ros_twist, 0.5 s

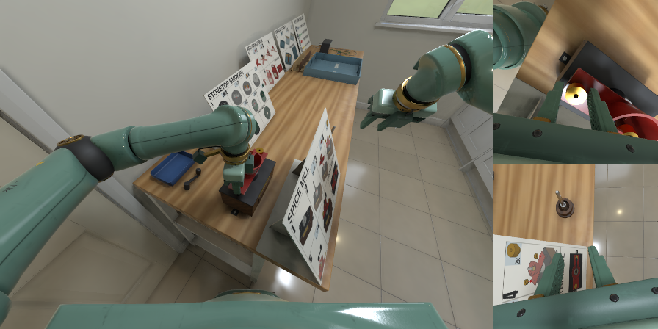R 520 -362 1125, 46 -12 -88, -24 -97 1, 36. L 406 25 998, 0 -1 -100, 100 -8 0, 35. Base. Head 0 49. Camera 131 -1 1408, 65 0 -76, 0 -100 0

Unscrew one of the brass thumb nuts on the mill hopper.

right_twist: {linear: {x: 0.000, y: 0.000, z: 0.000}, angular: {x: 0.00, y: 0.00, z: 0.00}}
right_gripper: {position: 0.036}
left_twist: {linear: {x: 0.000, y: -0.001, z: -0.001}, angular: {x: 0.00, y: -0.01, z: 0.20}}
left_gripper: {position: 0.000}
cmd_vel: {linear: {x: 0.000, y: 0.000}, angular: {z: 0.000}}
head: {pan: 0.00, tilt: 0.00}
